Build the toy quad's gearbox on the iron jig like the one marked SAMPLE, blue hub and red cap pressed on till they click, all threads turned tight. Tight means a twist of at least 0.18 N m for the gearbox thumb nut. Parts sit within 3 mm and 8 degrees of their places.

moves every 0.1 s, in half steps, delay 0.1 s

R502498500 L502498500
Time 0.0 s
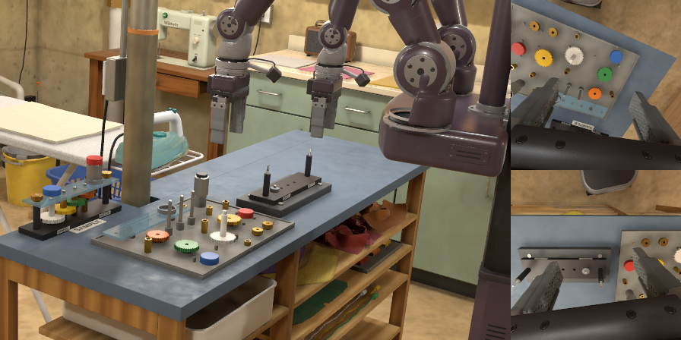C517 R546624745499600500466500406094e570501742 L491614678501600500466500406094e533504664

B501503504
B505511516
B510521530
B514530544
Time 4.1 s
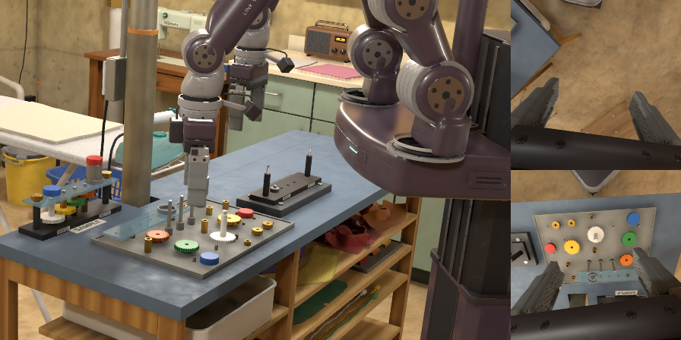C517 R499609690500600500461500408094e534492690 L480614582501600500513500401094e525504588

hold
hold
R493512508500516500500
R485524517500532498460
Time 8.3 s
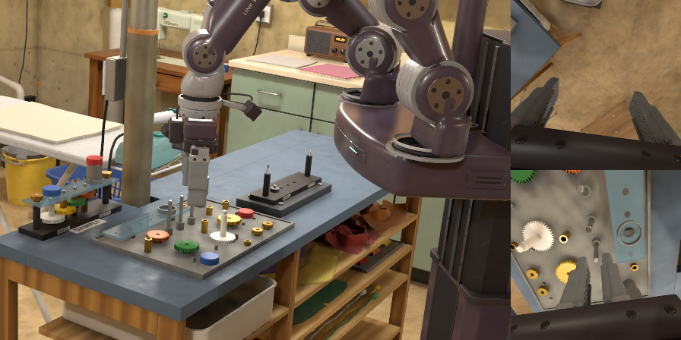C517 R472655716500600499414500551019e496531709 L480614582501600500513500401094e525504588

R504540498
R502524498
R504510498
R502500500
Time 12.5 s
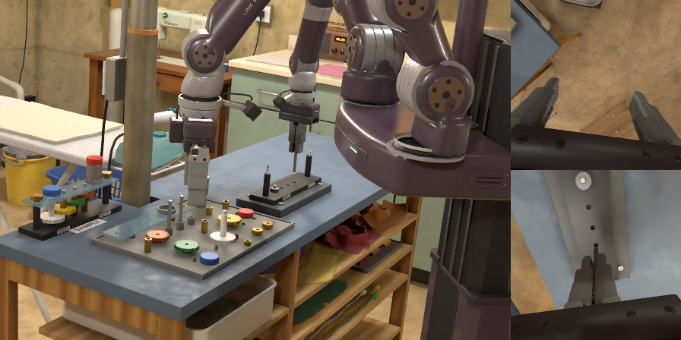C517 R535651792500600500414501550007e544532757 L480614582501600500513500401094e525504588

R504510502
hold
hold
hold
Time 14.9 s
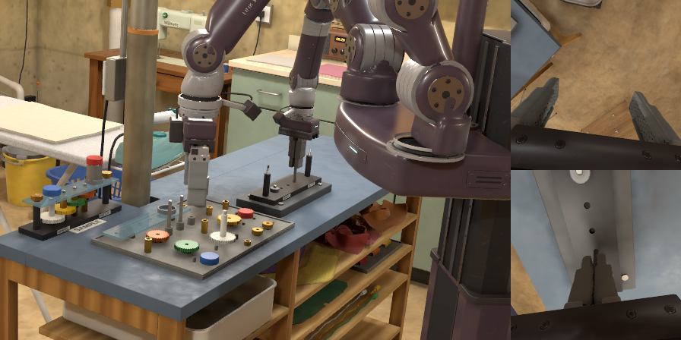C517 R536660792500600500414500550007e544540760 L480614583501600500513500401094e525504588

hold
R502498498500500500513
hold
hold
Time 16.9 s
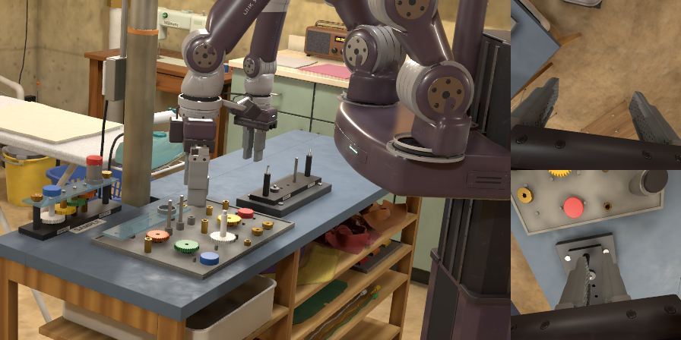C517 R504647753500600501414499551020e521523737 L480614582501600500513500401094e525504588

R437504418
R437504416
R435504416498500500500
R435504416
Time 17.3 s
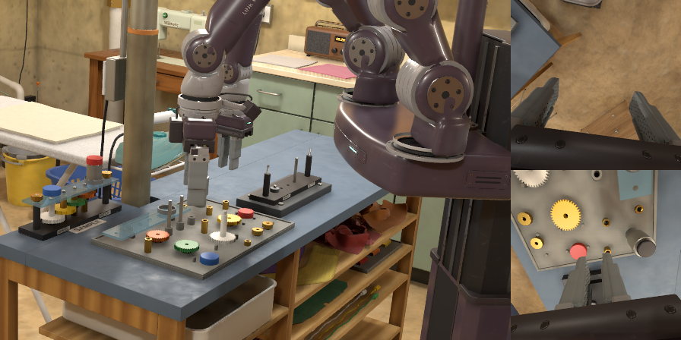C517 R489648735500600501414500551020e509524725 L480614582501600500513500401094e525504588

R435502418
R437502418500500502500
R441504422
R447504428
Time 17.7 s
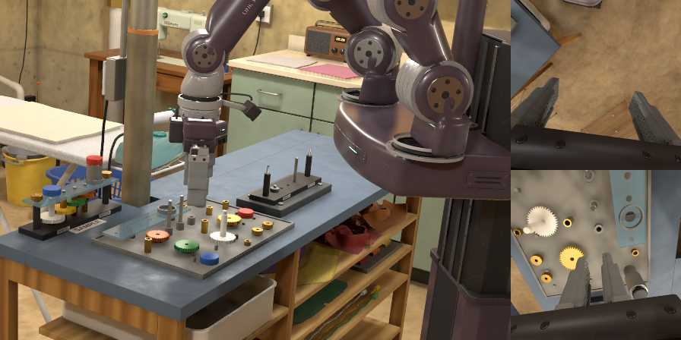C517 R475649718500600501414500551020e500526711 L480614582501600500513500401094e525504588

R458502443
R469500460
R483500479
hold
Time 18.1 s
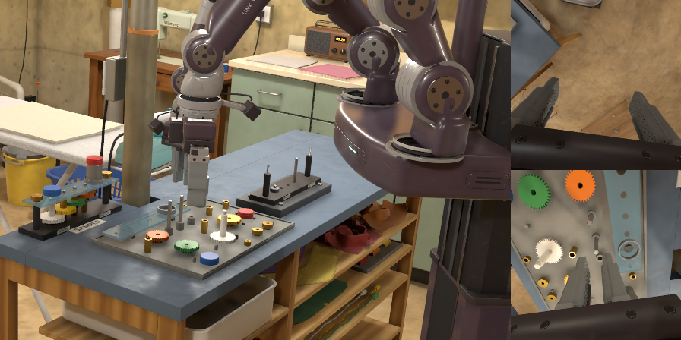C517 R466649707500600501414500551020e496529701 L480614582501600500513500401094e525504588

hold
hold
R502498498
R502506498
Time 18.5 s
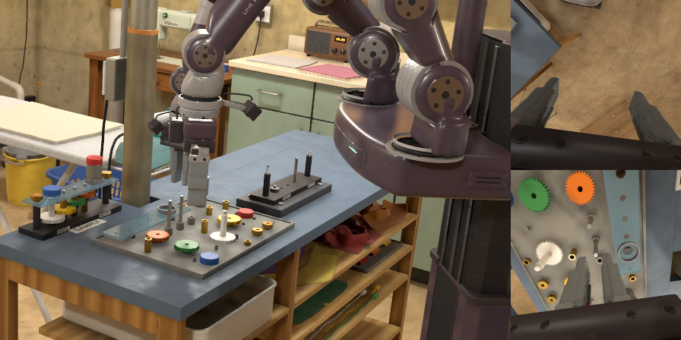C517 R466649706500600500414500551020e496529701 L480614582501600500513500401094e525504588

R504526500
R504542502
R504550502
R502548500
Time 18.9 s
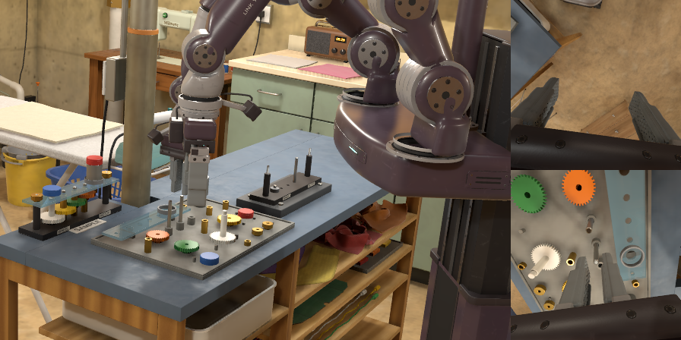C517 R466656707500600500414500551020e494533701 L480614582501600500513500401094e525504588

R502534500
R502520500
R504508498
hold
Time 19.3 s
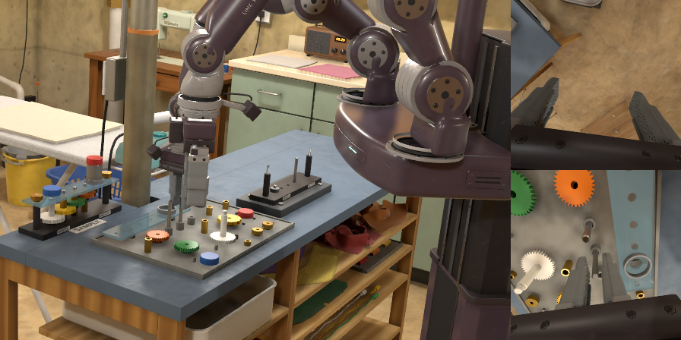C517 R466664707500600500414500551020e491541702 L480614582501600500513500401094e525504588

hold
R502498500500500500481
hold
hold
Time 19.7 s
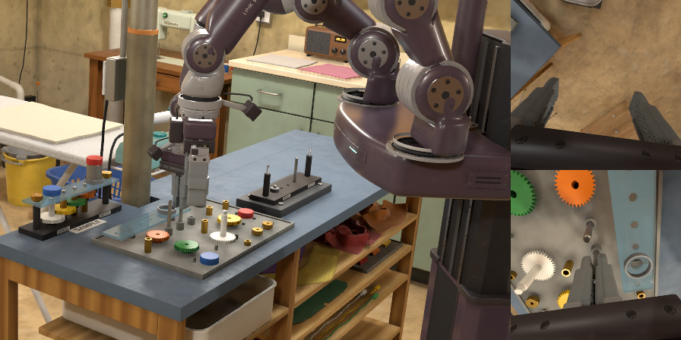C517 R466664707500600500414500551007e491541702 L480614582501600500513500401094e525504588

hold
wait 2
R502474500
R502448500
R510428507
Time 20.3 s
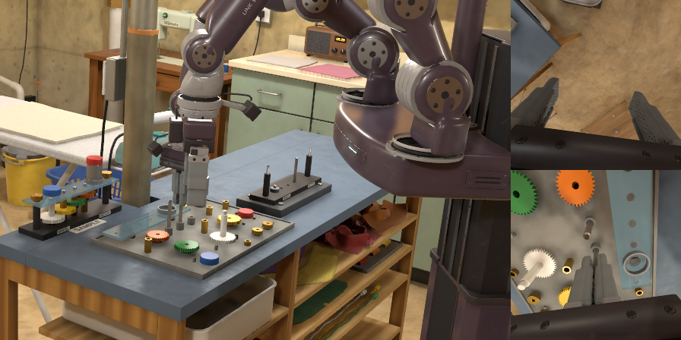C517 R466660707500600500414499551007e492539702 L480614582501600500513500401094e525504588

R521420519
R539432543
R556452566
R565468576498500498500
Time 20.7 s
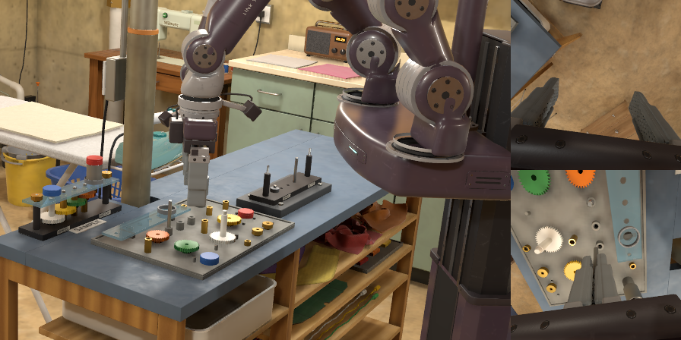C517 R472645714499600500414499551007e499525705 L480614582501600500513500401094e525504588

R567478581
R569482581
R569482581
R571482581
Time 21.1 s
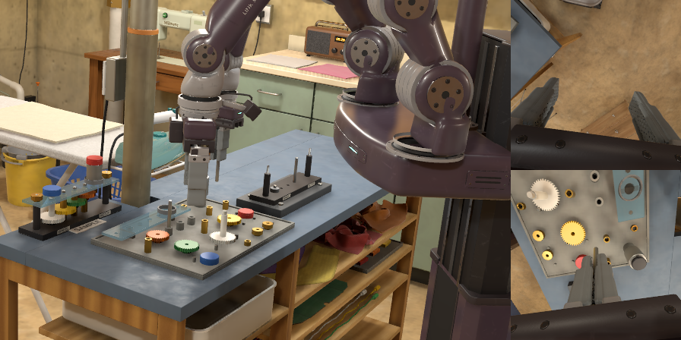C517 R487640732499600499414500551007e509518717 L480614582501600500513500401094e525504588

R571482579
R569480579
R569480581
R571482581
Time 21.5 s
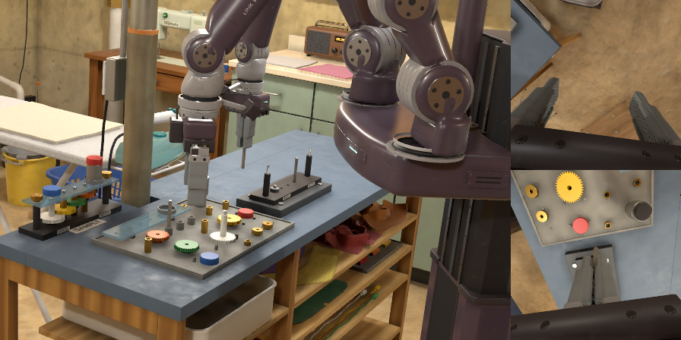C517 R502636749500600499414500551007e520515729 L480614582501600500513500401094e525504588

R571482581502500500500
R569480581
R569480581
R569486583
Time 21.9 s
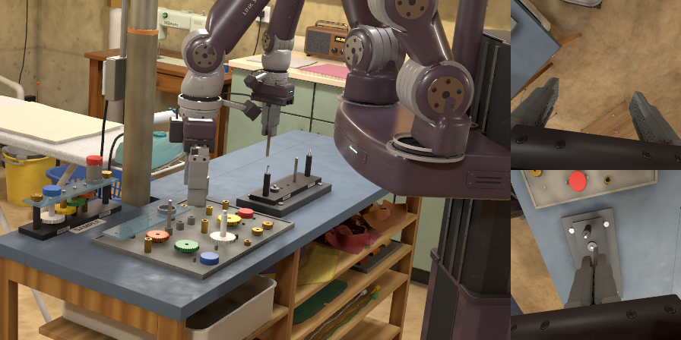C517 R517632767499600500414499551007e533513738 L480614582501600500513500401094e525504588

R567498579
R556530564
R541562547
R522580526
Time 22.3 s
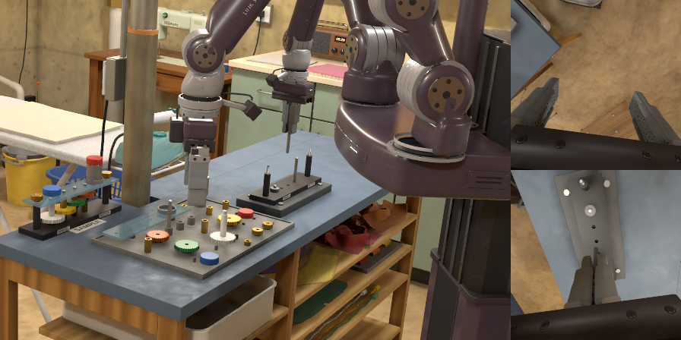C517 R530636783500600499414500551007e542518747 L480614582501600500513500401094e525504588

R510582507
R502566498502500500500
R502546496
R502522498
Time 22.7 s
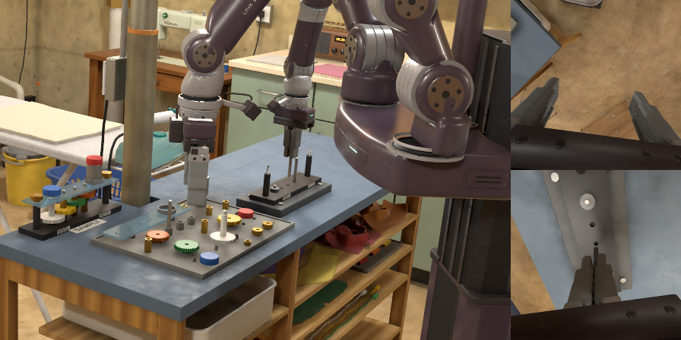C517 R531652785500600499414500551007e541531755 L480614583501600500513500401094e525504588

hold
R502498498
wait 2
R500500498
R500502496
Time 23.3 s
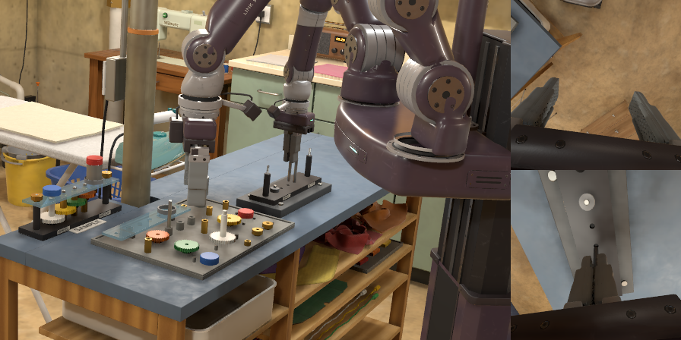C517 R532654785500600500414500551007e541534756 L480614582501600500513500401094e525504588

R502504496
R502506498
R502508498
R502508498
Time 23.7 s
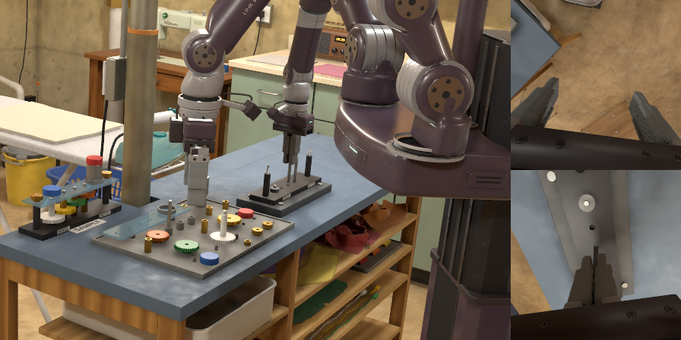C517 R531655785500600500414500551007e541535756 L480614582501600500513500401094e525504588

R502508498
R502508498
R502508498
R502508498
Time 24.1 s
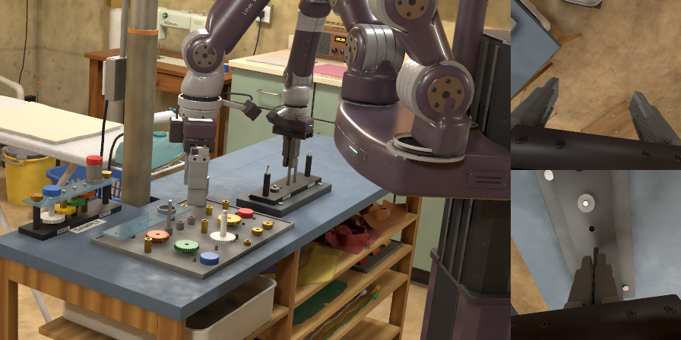C517 R531658785500600500414500551007e540537757 L480614582501600500513500401094e525504588

R502508498
R502506498
R502506498
R502508498
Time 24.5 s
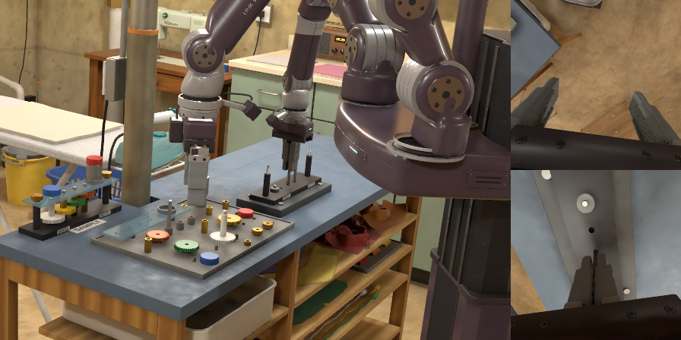C517 R531660785500600500414500551007e540539757 L480614582501600500513500401094e525504588

R502498498
hold
hold
hold
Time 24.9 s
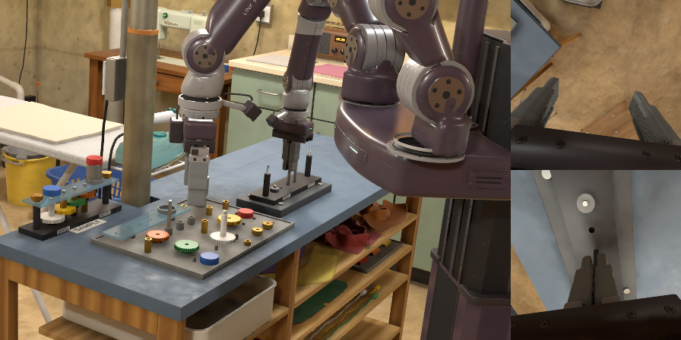C517 R531660785500600500414500551007e540539757 L480614582501600500513500401094e525504588

hold
hold
R502498498500500500512
hold
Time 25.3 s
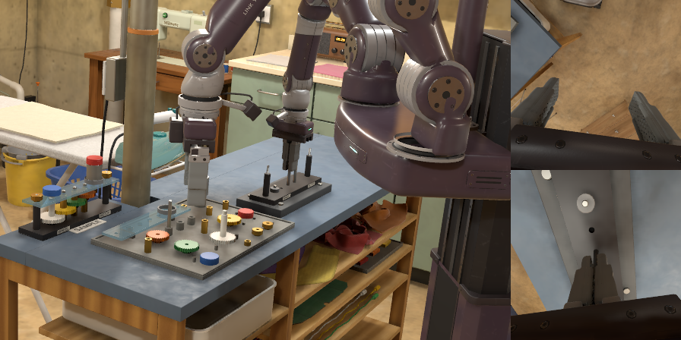C517 R531660785500600500414500551007e540539757 L480614582501600500513500401094e525504588

hold
hold
R502492498
R502472498
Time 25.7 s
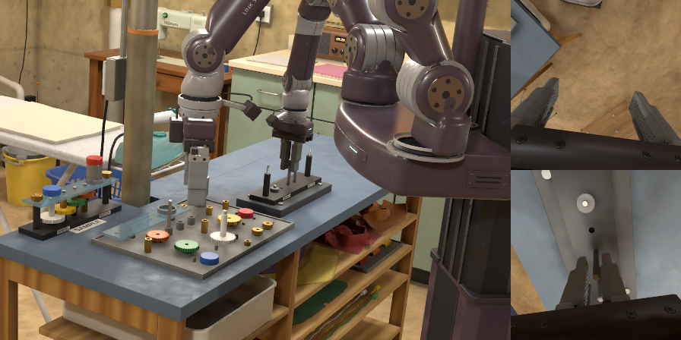C517 R531660785500600500414500551019e540539757 L480614582501600500513500401094e525504588

R498450496
R489434483
R478434467
R458458443
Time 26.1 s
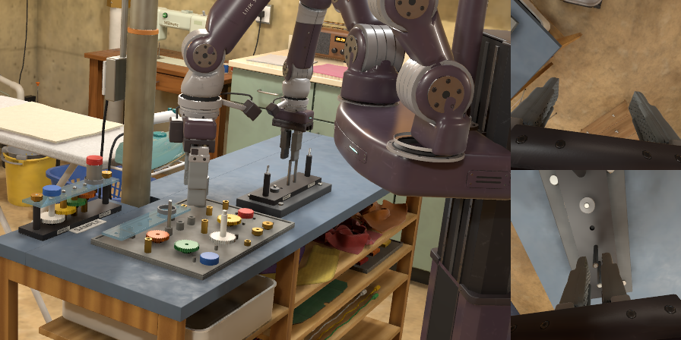C517 R530650783500600500414500551019e540530754 L480614582501600500513500401094e525504588

R441486424
R435500418
R435504416
R435504416
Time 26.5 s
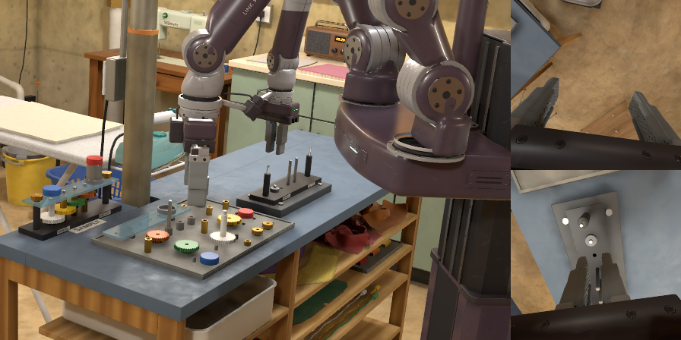C517 R518645769500600501414500551019e531524745 L480614582501600500513500401094e525504588

R435502416
R435502414
R435502414
R435502416
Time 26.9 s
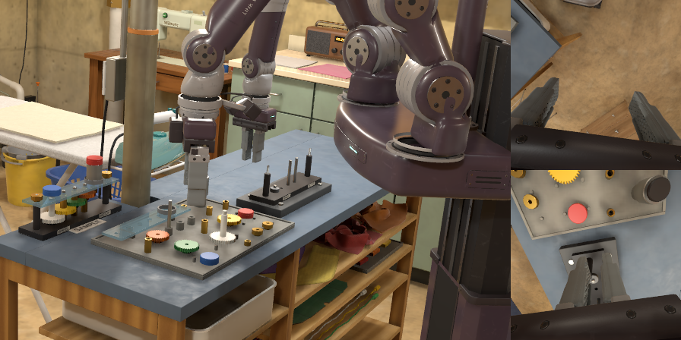C517 R503646750500600500414500551019e519523734 L480614582501600500513500401094e525504588

R435504416
R435504416
R433502415500500502500
R433504415
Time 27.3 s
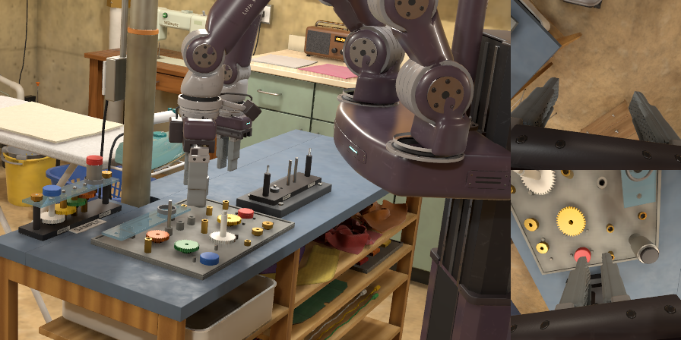C517 R489647732500600500414500551019e508524720 L480614582501600500513500401094e525504588

R435504416
R433502415
R435502416
R439504422
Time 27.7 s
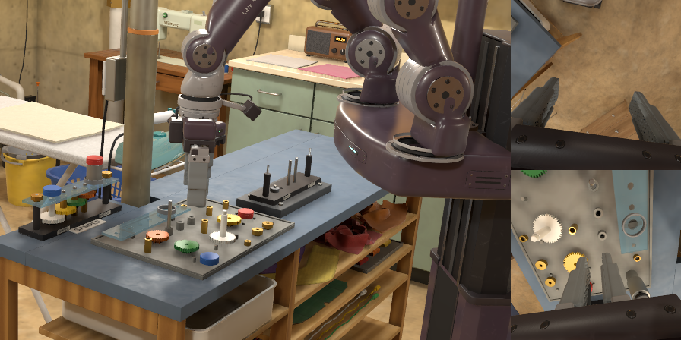C517 R474648713500600501414500551019e499526706 L480614582501600500513500401094e525504588

R446502432
R459502447
R474502464
R489500481
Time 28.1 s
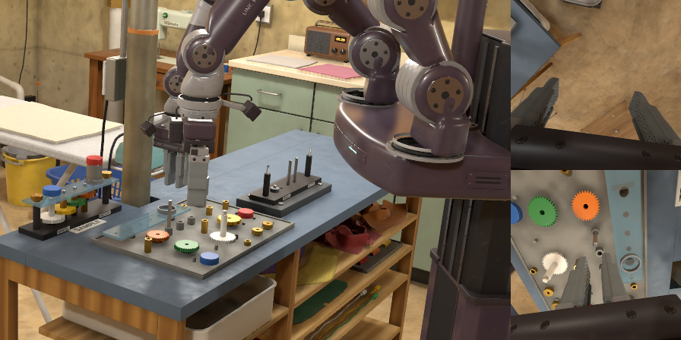C517 R462649699500600501414500551019e495530695 L480614582501600500513500401094e525504588

hold
R500498500500500500500
hold
hold
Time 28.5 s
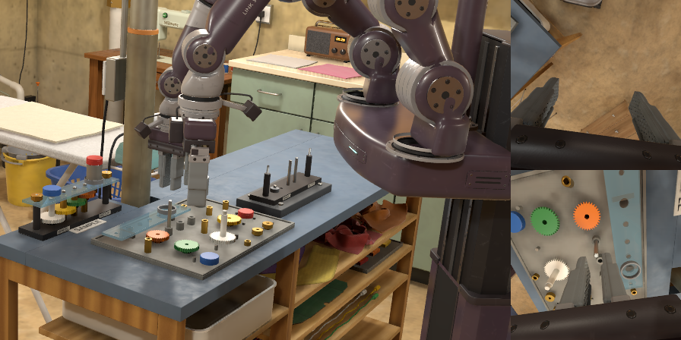C517 R460649697500600500414500551019e494531694 L480614582501600500513500401094e525504588

R502518500
R504540502
R504550502
R504550500
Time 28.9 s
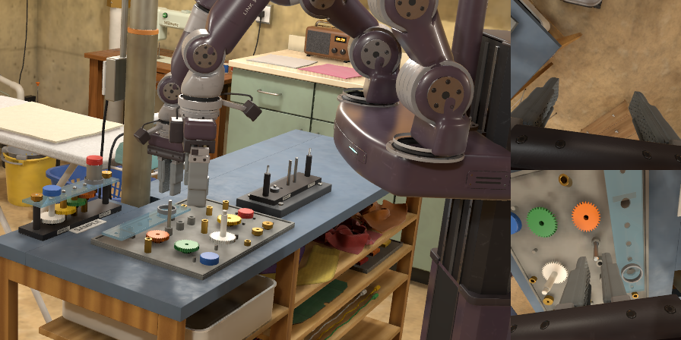C517 R460654697500600500414500551019e493535694 L480614582501600500513500401094e525504588

R502540500
R502526500
R502510500
hold
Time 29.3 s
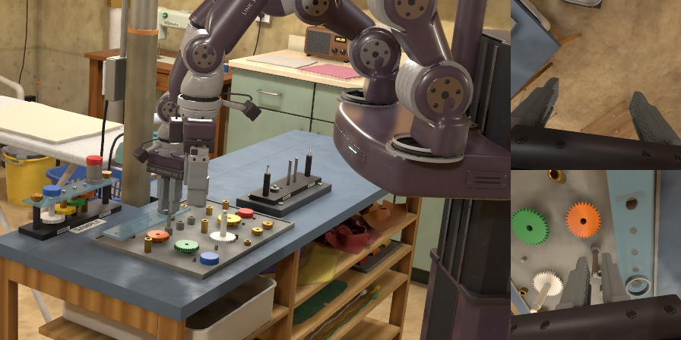C517 R460663697500600500414500551019e490542694 L480614582501600500513500401094e525504588

hold
R502498500500500500481
hold
hold
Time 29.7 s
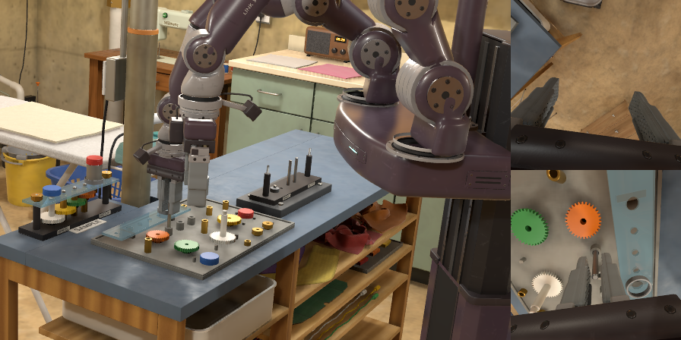C517 R460663697500600500414500551008e490543694 L480614582501600500513500401094e525504588

hold
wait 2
R502476498
R504450500
R513430513
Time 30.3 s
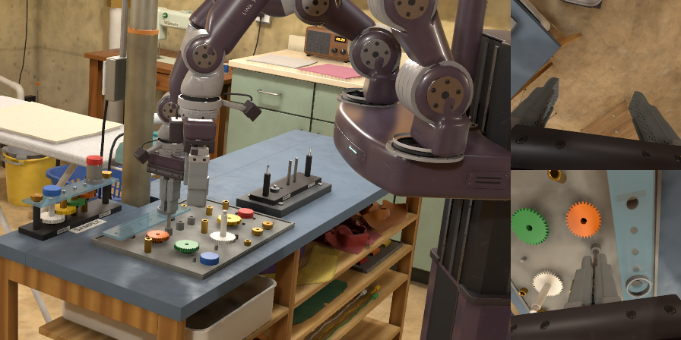C517 R460661697500600500414500551007e490541694 L480614582501600500513500401094e525504588

R526424528500500500500
R545440551
R560462570
R567476579
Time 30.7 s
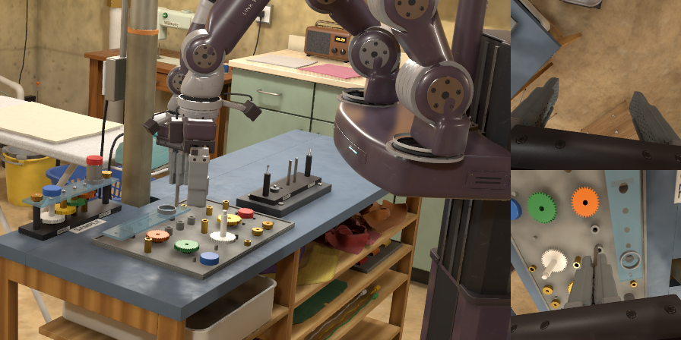C517 R466647703499600500414499551007e497527699 L480614582501600500513500401094e525504588

R571480581500500498500
R571478583
R571478581
R571478581
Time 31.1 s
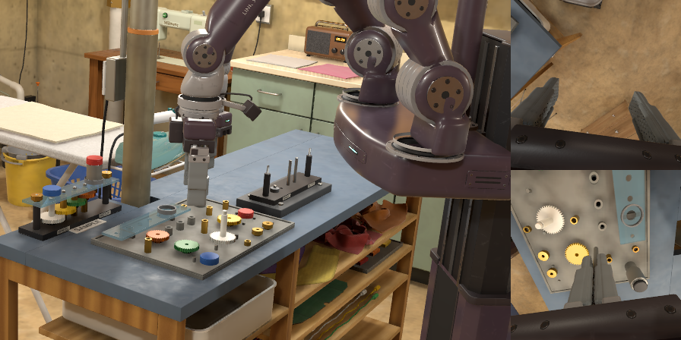C517 R480642721499600500414499551007e506520711 L480614582501600500513500401094e525504588

R571478581
R571478581
R569478581
R569480581
